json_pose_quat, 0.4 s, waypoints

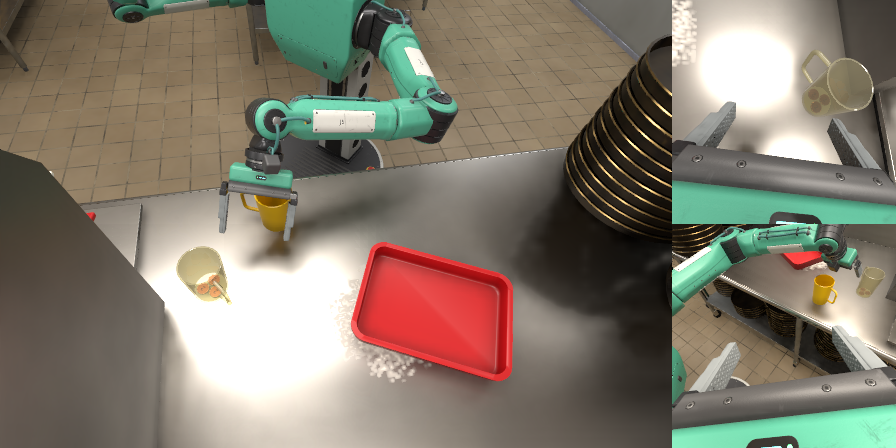R 480 -44 321, 14 84 -52, 99 -9 12, 110. L 802 360 109, 60 24 -76, 54 -83 16, 110. Camera 1052 673 710, -49 -27 -83, -55 83 5
{"right": {"position": [0.480, -0.044, 0.321], "rotation": [0.290, -0.624, -0.608, -0.397], "gripper": 0.110}, "left": {"position": [0.802, 0.360, 0.109], "rotation": [0.023, -0.891, -0.292, -0.346], "gripper": 0.110}}

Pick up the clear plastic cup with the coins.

{"right": {"position": [0.482, -0.045, 0.321], "rotation": [0.290, -0.624, -0.608, -0.396]}, "left": {"position": [0.856, 0.279, 0.124], "rotation": [0.137, -0.846, -0.265, -0.443]}}
